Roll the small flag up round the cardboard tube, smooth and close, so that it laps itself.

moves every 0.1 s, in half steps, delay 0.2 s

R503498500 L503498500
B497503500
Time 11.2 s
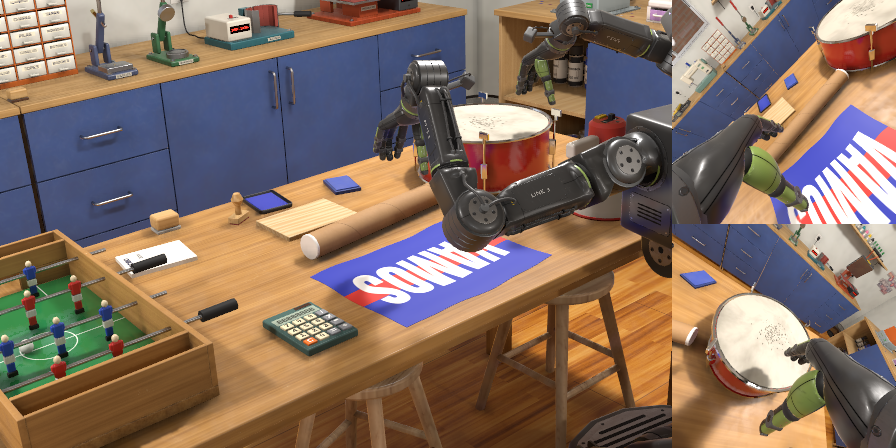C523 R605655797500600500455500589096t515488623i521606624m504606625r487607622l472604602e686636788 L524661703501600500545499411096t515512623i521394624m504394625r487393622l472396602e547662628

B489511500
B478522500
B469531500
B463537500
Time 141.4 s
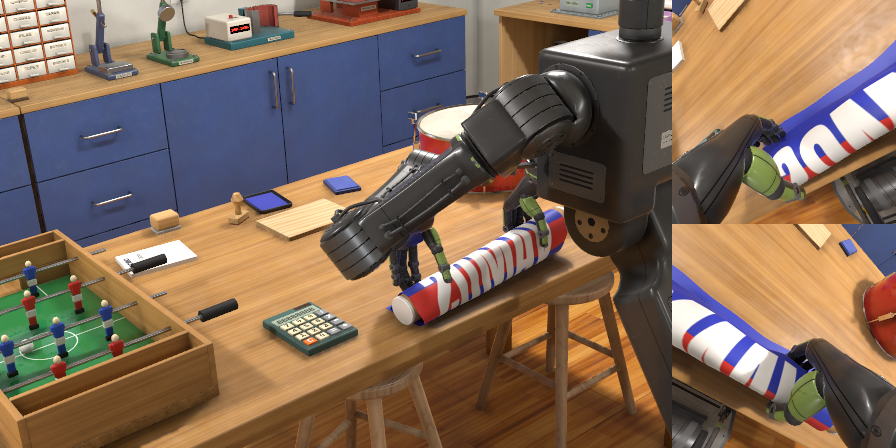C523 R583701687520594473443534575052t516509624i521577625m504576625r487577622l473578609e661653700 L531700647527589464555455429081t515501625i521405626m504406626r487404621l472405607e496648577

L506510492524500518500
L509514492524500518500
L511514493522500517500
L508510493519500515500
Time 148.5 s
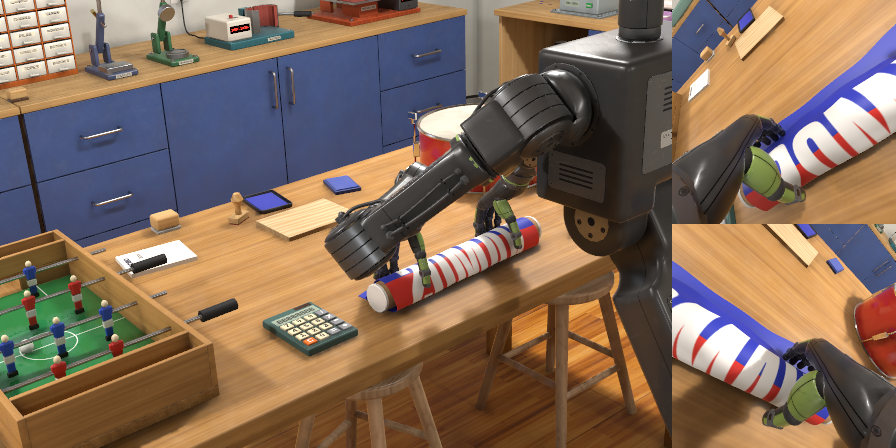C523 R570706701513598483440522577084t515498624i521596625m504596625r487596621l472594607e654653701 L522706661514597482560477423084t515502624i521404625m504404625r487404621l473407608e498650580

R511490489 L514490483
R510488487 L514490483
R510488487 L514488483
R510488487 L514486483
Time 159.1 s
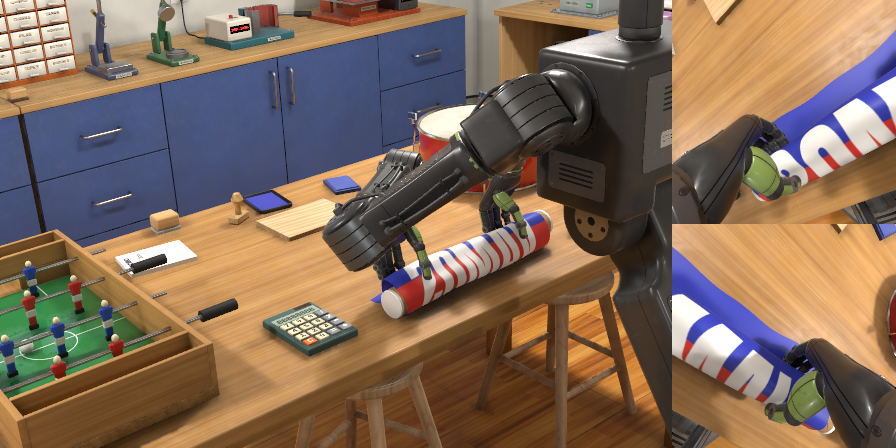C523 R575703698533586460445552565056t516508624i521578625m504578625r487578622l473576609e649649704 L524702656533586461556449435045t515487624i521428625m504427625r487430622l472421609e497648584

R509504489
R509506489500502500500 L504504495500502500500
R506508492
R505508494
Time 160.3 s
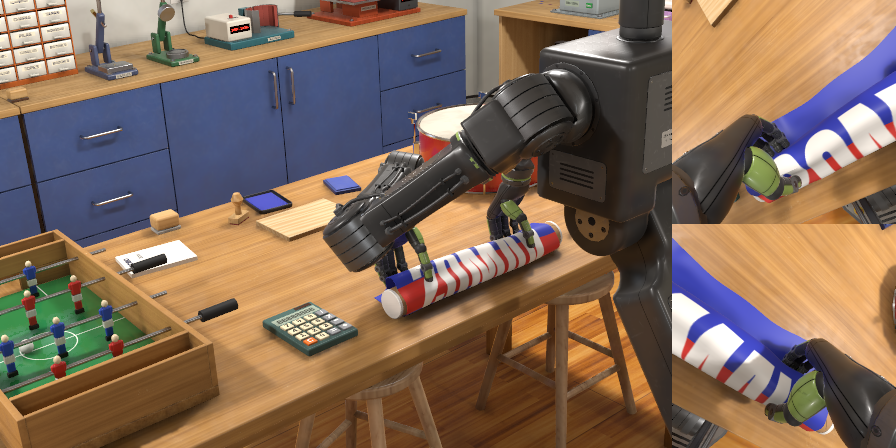C523 R578707695532586460446551567055t516507624i521577625m504578625r487577622l472575609e652651703 L524703655532586460553449433044t516488624i521429625m504428625r487430622l472421609e497648584

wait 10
Lr500502500
hold
hold
hold
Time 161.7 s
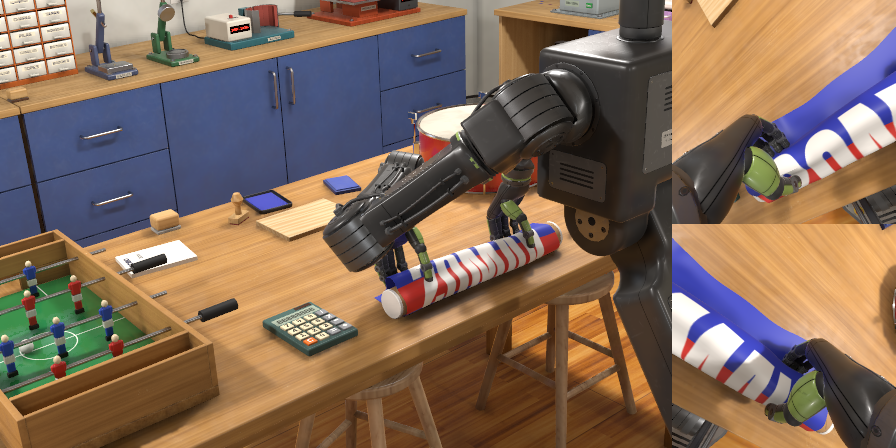C523 R578707695532586460446551567055t516507624i521577625m504578625r488577622l472575609e652651703 L524703655532586460553449433044t516488624i521429625m504429625r487431622l472421609e497648584

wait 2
R502500497i500494500m500497500 L502500497t500491500i500502500m500501500r500501500l500499500
R502498497t499508501i500501501m500503501r500505500l500504501 L502496497t499498500i500494501m500493501r500492501l500494500
R502496497502502501500t499497501i500512501m500513501r500514500l500517499 L502494497502502501500t499509501i500482501m500482501r500482501l501489499
R502494497505504504500t499491500i500517500m500517500r500517500l500520497 L501494496505502504500t500515500i500477500m500478500r500476500l500485497
R504494498508502506500t500489499i500515499m500515499r500513499l501513497 L506496492511502509500t500514499i500483499m500484499r500483499l500489497
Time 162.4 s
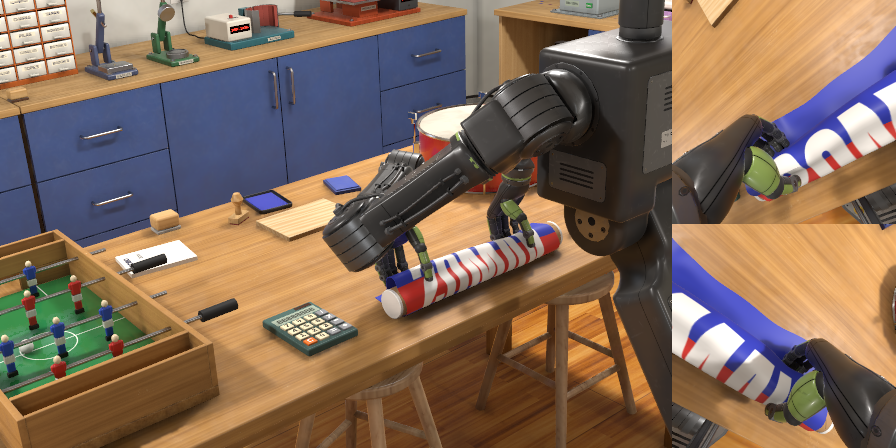C523 R578706694532586460446551567057t516508625i521579626m504580626r488580622l472578610e652651703 L525703655532586460553449433047t515487625i521425626m504424626r487426623l472416609e497648584

R504494498511500509500t500493499m500507499l500505498 L510496487517500514500t500507499r500490498
R505498494517500514500m500502500l500502499 L511498486522500517500
R505500491524500518500r500501500 L510502487525500520500
R506500492527500521500i500499500 L510506487525500520500
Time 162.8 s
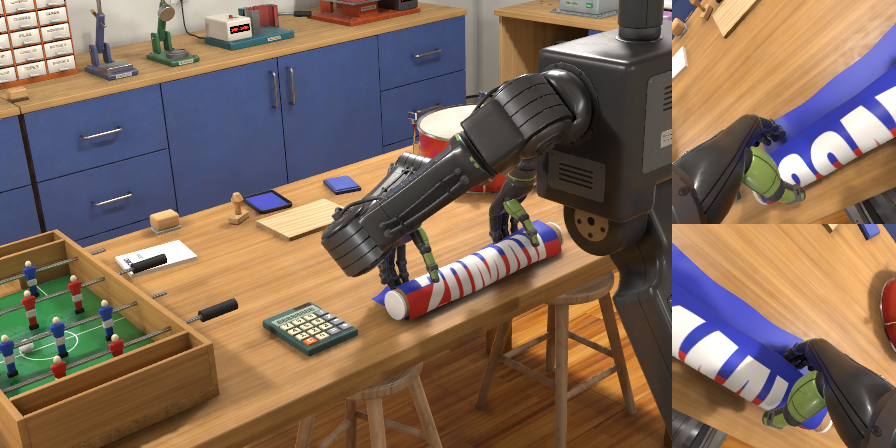C523 R578706694526590466445543571084t515498624i521596625m504597625r488596621l473594607e655651702 L525702653525592469556460428082t515502624i521405626m504405625r487404622l472403606e497648580

R505500494527500521500 L509506489525500520500e503504470
R505502494528500522500 L507506491526500522500
R505502494527500524500 L506506492528500522500
R504500495527502524500e531508483 L506508492528500522500
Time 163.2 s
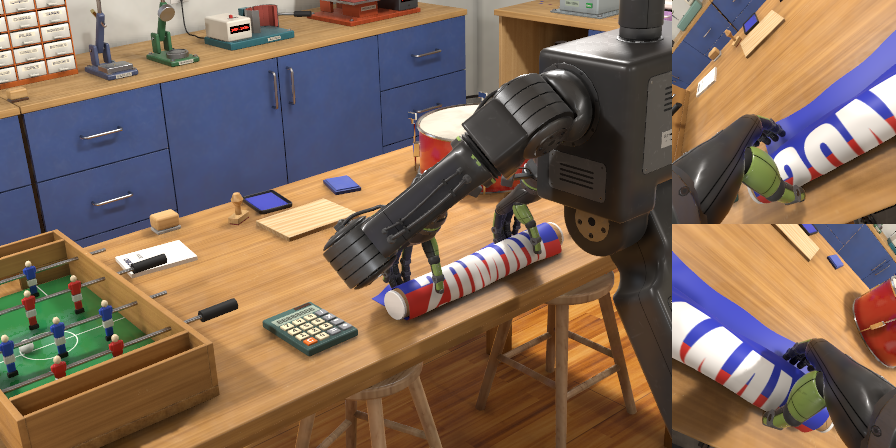C523 R578706694512598486440518578084t515498624i521596625m504596626r488596621l473594607e662653700 L526704651510599487561484422083t515502624i521404625m504404625r487403621l472403606e497649572

R505498494528502522500 L505508494528500522500
R504498495527500521500 L505504496527502521500
R502496497525500520500 L502502497525502520500
R502496497522500517500 L500502497522500517500
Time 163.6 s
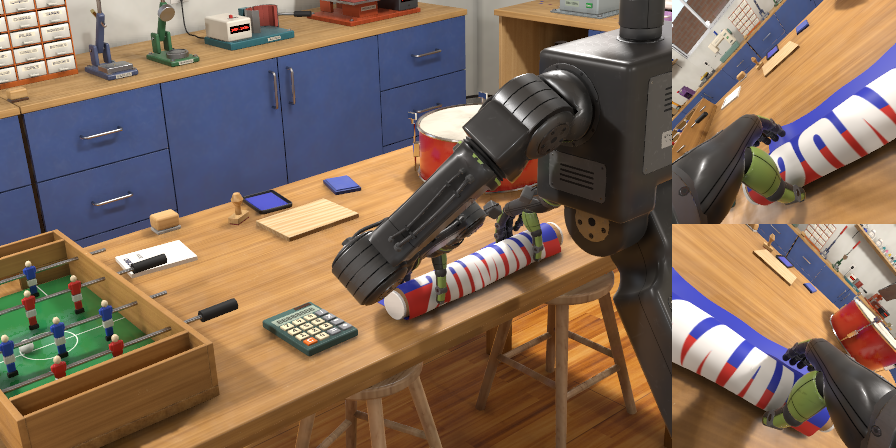C523 R578707694494600507439491579084t515497624i521596625m504596626r488596621l473594607e668655695 L527706651494599509561511422083t515502624i521404625m504404625r487403621l472403606e501652565

R502496497519500515500 L501500498516500512500
R501496498514500511500 L501496498511500509500
R500496500509500507500 L500496500508500506500
L500498500505500504500
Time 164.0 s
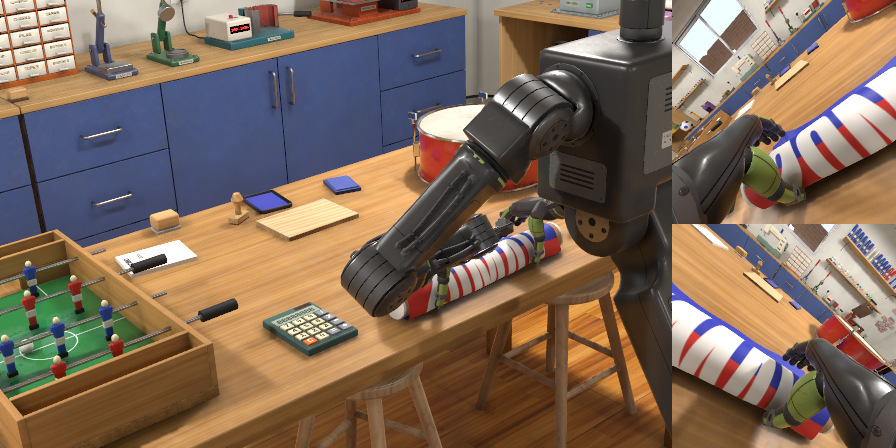C523 R578706694482596522441471576084t515497624i521596625m504596626r488596621l473594607e673657691 L527706651483596523559529424083t515502624i521404625m504404625r487403621l472403606e504655560

hold
hold
R502500497t500508501i500494500m500495500r500493500l499494502 L502502497t500494500i500506500m500506500r500507500l500505502
R505502494t500514501i500488500m500488500r500487500l499487502 L505504494499498502500t500487500i500512500m500512500r500513500l500511503
R507502491t500513500i500488500m500488500r500488500l499487501 L507504491t500488500i500511500m500512500r500513500
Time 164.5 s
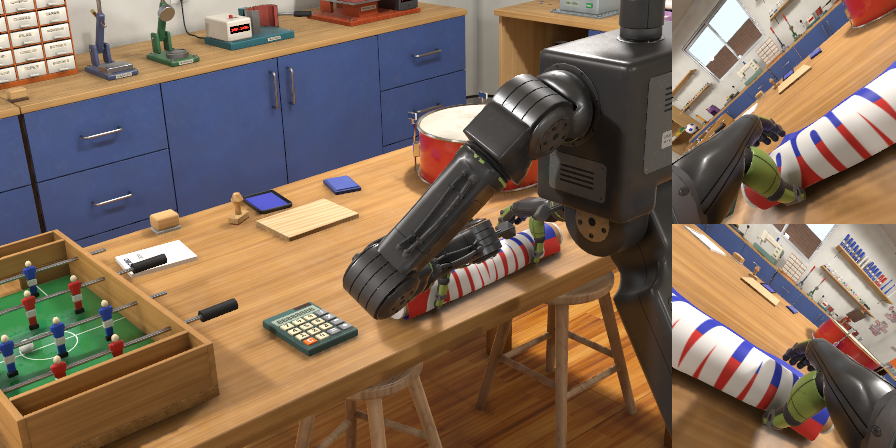C523 R578706694480595525442468575084t515497624i521596625m504596626r488596621l473594607e674658690 L527706652481595526558532425083t515502624i521404625m504404625r487403621l472403606e504655559

R509502492t500510500i500488500m500488500r500488500l500492499 L509504492500498500500t500488500i500511500m500512500r500513500l500514501
R508502493503498500500t500509500i500490500m500489500r500494500l500498499 L508506493t500489500i500511500m500510500r500505500l500506500
R505504494t500508500i500495500m500494500r500495500l500498500 L506506492t500497500i500501500m500501500r500504500l500504500
R505506494t500498500i501500500m500494500r500495500 L506508492t501491500i500503500m500501500r500504500l500501500
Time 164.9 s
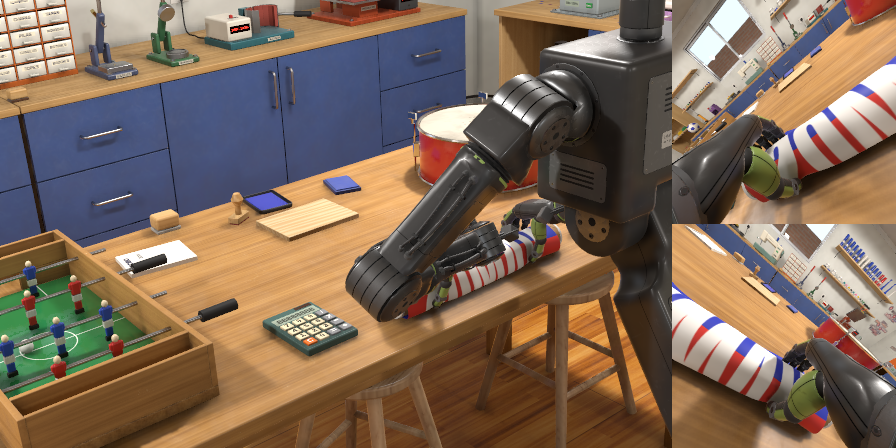C523 R579706693480595525442468575057t515511625i521582625m504583626r488583621l473579609e674658689 L528707650480595525559532426057t515490624i521418626m504418625r487418621l472417610e505656559

R505506494t500503500i500498500m501498499r500494500l500498500 L505506494500498500500t501487499i500505499m500503499r500505500
Rt500508500i500495500m501497499r500499500 Lt501487499r500502500
Rt500513499i500494499m500496499r500498500 Ll500502500
L501504498t501487499i500506500m500504500r500502500l500501500
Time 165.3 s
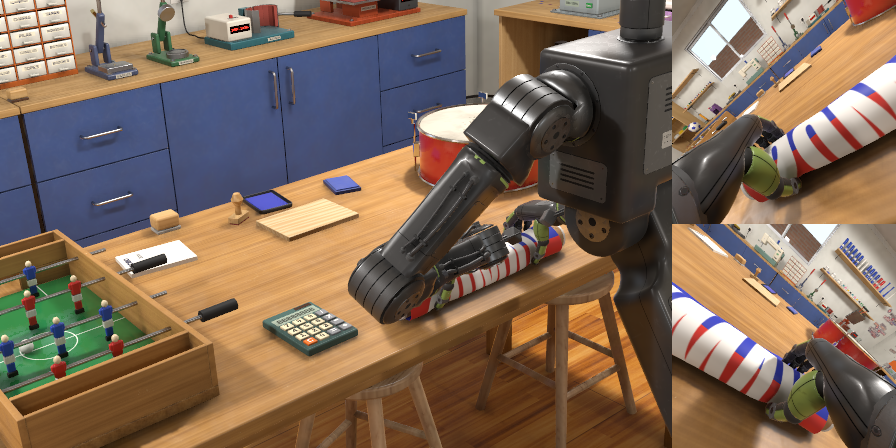C523 R580706692480594526441467574057t515508625i521580626m504580626r487579622l473578609e675658689 L529707649479594526559533426055t514489625i521419626m504418625r487419622l472420609e506657558

Ri500494499m500496499r500498500
Rt500513499l500498500
Rm500495499 Lr501502500
R503502500 L500502497t501487499
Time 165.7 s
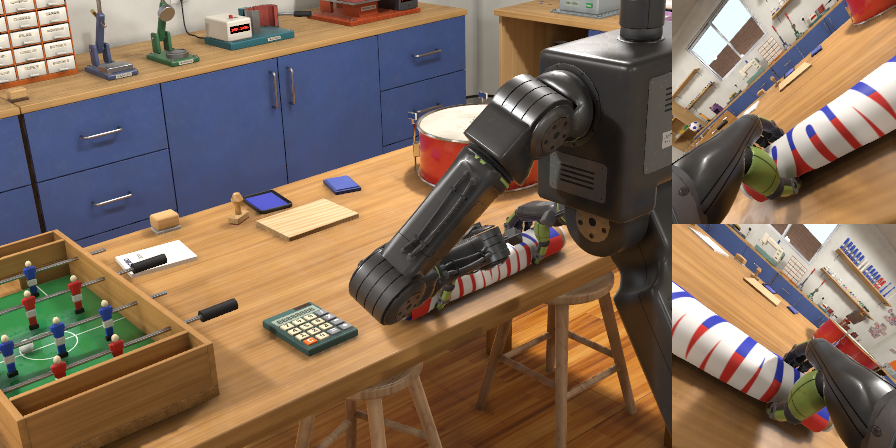C523 R580707691480594526441467574055t515509625i521579625m504580625r487580622l473578609e675658689 L529708649479594526559533426055t515489625i521419625m504418625r487418622l472419609e506657558

R504502501l500498500 L498502496
R508502503 L495502496e493494502
L494502495
R506502505t500513499 Lm500505499
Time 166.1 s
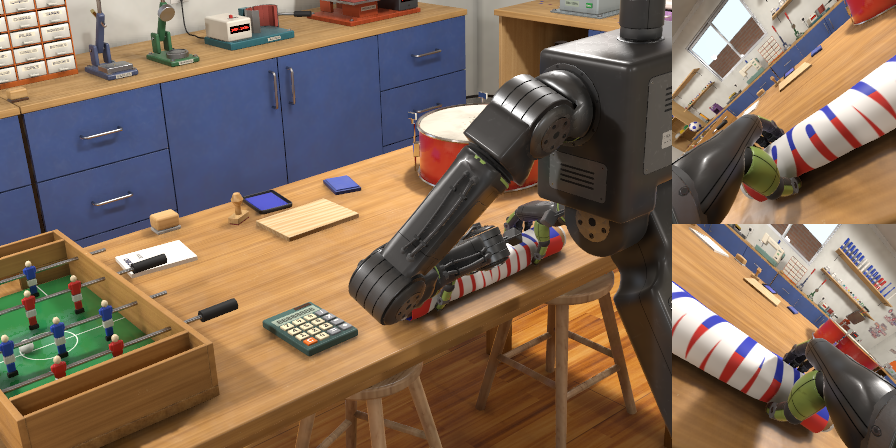C523 R580707691480594526441467574055t515510625i521579625m504580625r487580622l473577609e675658689 L529708649479594526559533426055t515489625i521419626m504418626r488418622l473418609e506657558

Re501492508
hold
hold
hold
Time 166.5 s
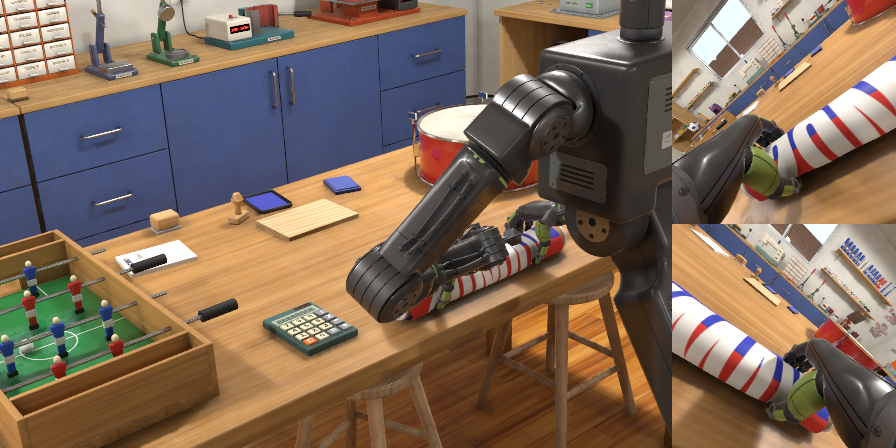C523 R580707692479594526441467573055t517510625i521579625m504579625r487580622l473577609e676657690 L528708649480594526559533426055t516489625i521420626m504419626r488418622l473418609e505656558

Ri499493500
hold
R503502502498500499500i500494500r500499500 L497502498m500504499l500501500
R503502500497500498500t498508500i500498500m500499500r500501500l499502501 L498502499496498499500t499492500i499502500m500501500r499500500l500499501
R501502498495502496500t498502500i500503500m500503500r500504500l499508501 L500502500494498498500t499499500i500498500m500498500r499498500l500496501
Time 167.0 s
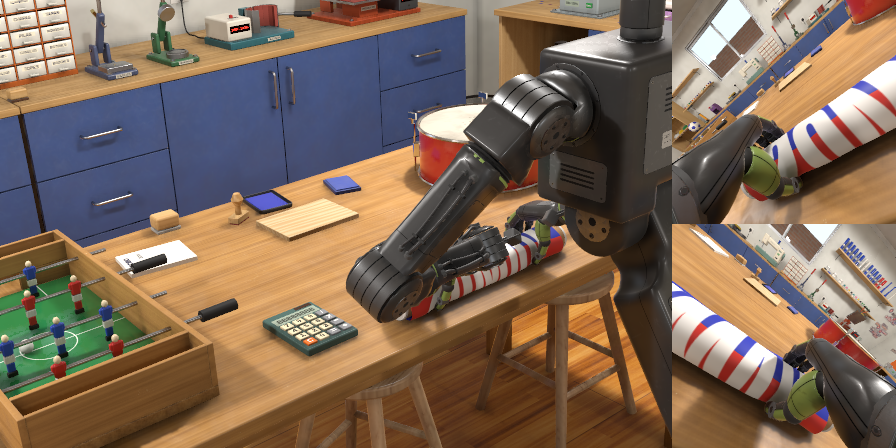C523 R580707692479594526441467573055t517510625i521579626m504579625r487580622l473577609e675657690 L528708649480594526559533426055t516489625i521420626m504419626r488418622l473418609e505656558

R498502499494502495500t498499500i500505500m500505500r500505500l500509500 L500502503494500495500t499503500i500496500m500497500r500497500l500498500
R497502498492500494500i500504500m500504500 L500502503493500492500m500497500l499496499
R498502499491500493500t499498500i500503500 L500500503492500491500i500498500l499497499
R499500502492500494500i500501500l500501500 L500498503492500494500l500498500
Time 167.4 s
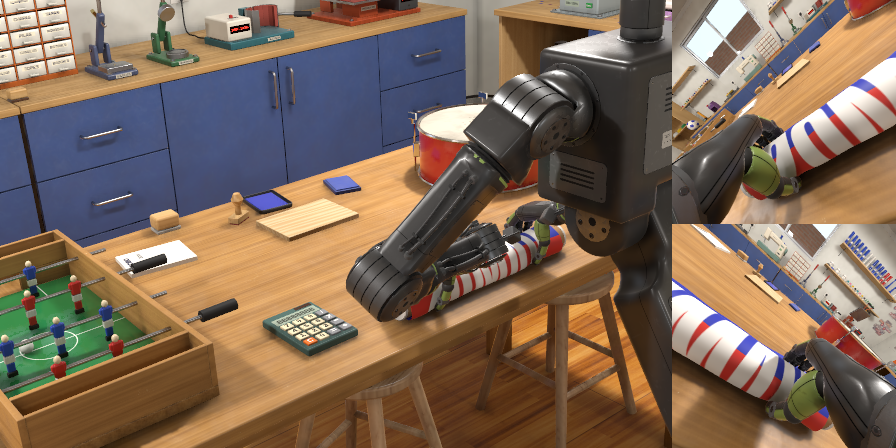C523 R580707691482596523440471575058t516510625i521583626m504583625r487584622l472585610e675657690 L529708649481596522560529425057t516489625i521417626m504417626r487416622l473415610e505656559

hold
hold
hold
Rm500499500r500499500l500499500 Lt500499500i500501500m500501500r500501500l500501500
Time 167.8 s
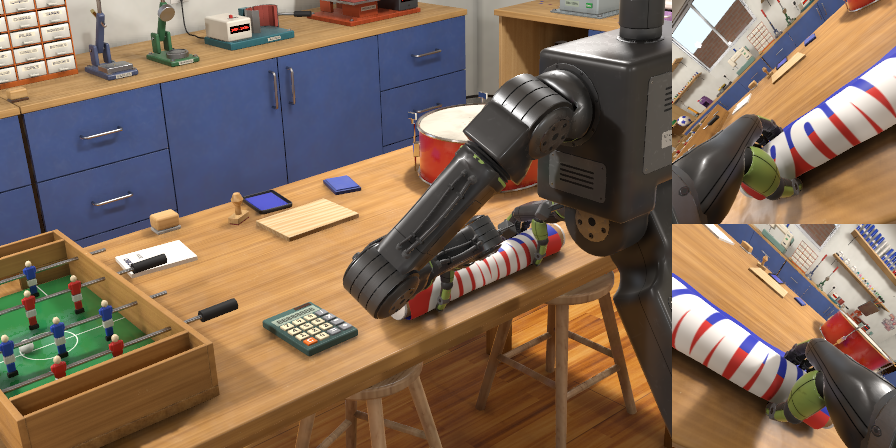C523 R580708691486597517439478576062t515508625i521585626m504585625r487585622l473587609e673657691 L529709649486597517561522424061t515491625i521415626m504415626r488415622l473412609e504656561

Rt500511500i500489500m500489500r500490500l500490500 Lt500489500i500510500m500511500r500510500l500511500
R501498498 Lt500496500i500502500m500501500r500505500l500506500
Rt500501500i500500499m500499500r500495500l500496500 Lt500497500i500504500m500504500r500504500
Rt501508499i500500499m500500499r500496499l500499500 Lt500500499m500502499r500507499l500505500
Rt501514499i500497500m500498499 Lt500495499i500504499m500504499
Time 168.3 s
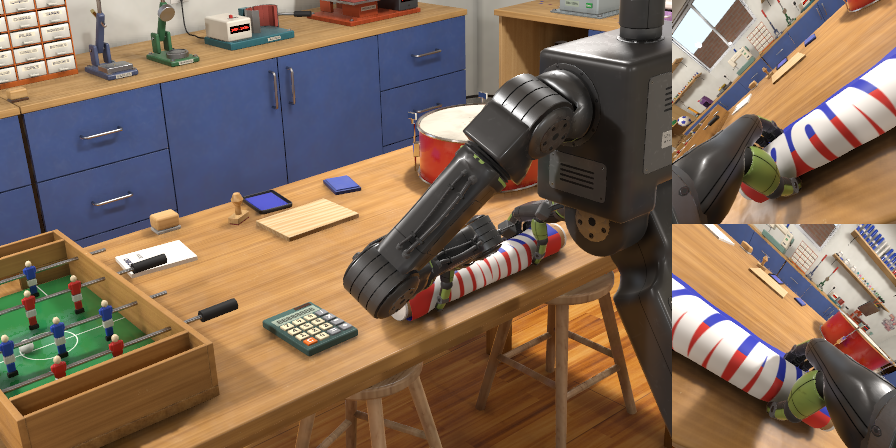C523 R580708691486597518439477576054t515510625i521579626m504579626r487580622l473579609e673657691 L529709649485597517561523424055t515490625i521420626m504420626r488419622l473419609e504656561

Rt501514498i500495500 Lt500489499i500506499m500504499r500507500l500505500
Rt501514499r500498500l500498500 Lt500486499i500506499m500504499l500504500
Rt501515498i500495499m500496499 Lm500503500r500502500
Rt501515499 Lr500503499l500501500
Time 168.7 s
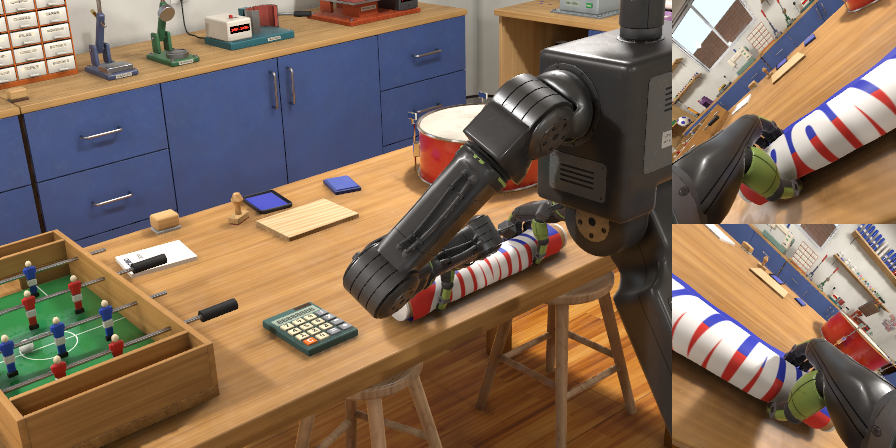C523 R580708691486597518439477576054t515511624i521580625m504580625r487580622l473580609e673657691 L529709649485597517561523424054t515492624i521423625m504422625r487422622l473422609e504656561

Rr500498500 Lt500485500m500503500
Rl499497500 Lt500485499i500505499r500502499
hold
L500498497
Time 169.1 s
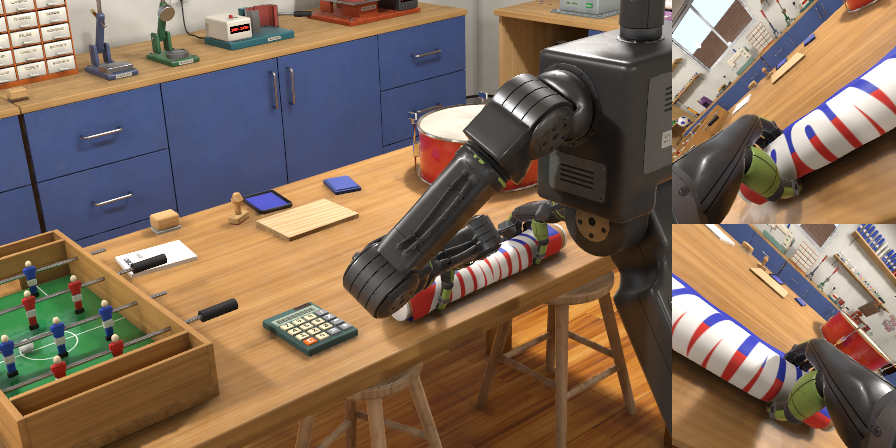C523 R580708691486597518439477576054t515511624i521579625m504580625r487580622l473579609e673657691 L529709649486597517561522424053t515491624i521423625m504423625r487422622l472421609e504656561

R503498502l500498500 L498500496r500501500
R505498504 L495500496
L495498496500498500500t500496500i500500501m500501500r500506500l500505500
R506498502 L495498496t499492500i499502500m500502500r500507500
Lt499486499i499505499m500503499
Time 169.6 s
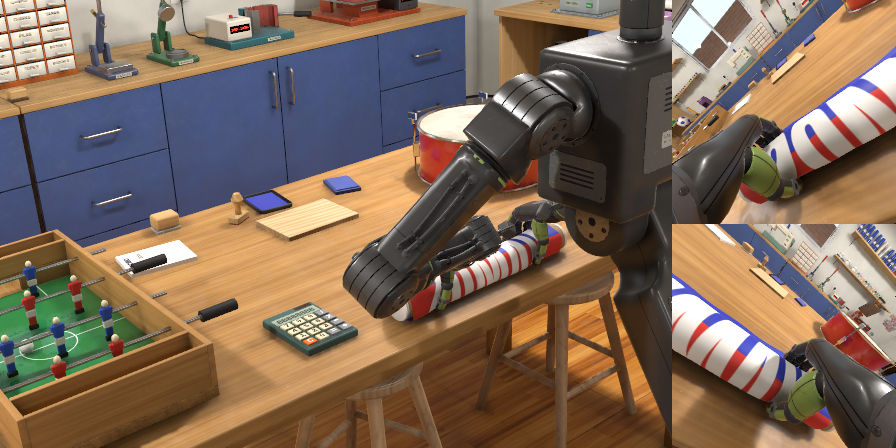C523 R580708691486597517439477576054t516511625i522579625m504580625r487580622l473579609e674656692 L529709649486597517560522424053t516491624i522423625m504423625r487421622l473421609e504656560

Lt499484499i500505499m500503499r500502499l499501500
Lr500502499l499502500
hold
Lr500501500l500502500
Lt499484499
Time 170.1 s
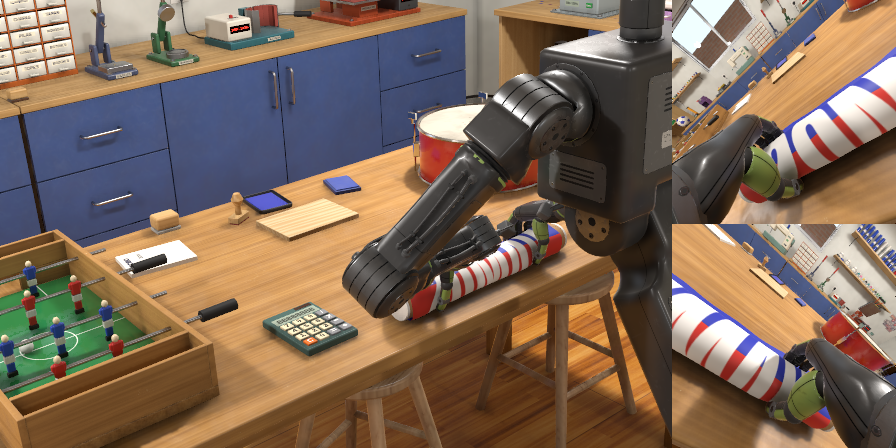C523 R580708691486597517439477576054t516511625i522579625m504580625r487580622l473579609e674656692 L528709649486597517561522424053t517492624i521424625m504423625r487422622l473422609e504655560

R505494504498502496500 L497494498498498499500
R502490504496502495500 L497490498495498496500
R501488506491502493500 L496486499491498493500
R501488506486502489500 L494486501486498489500
R501488508482502484500 L493488502481498485500
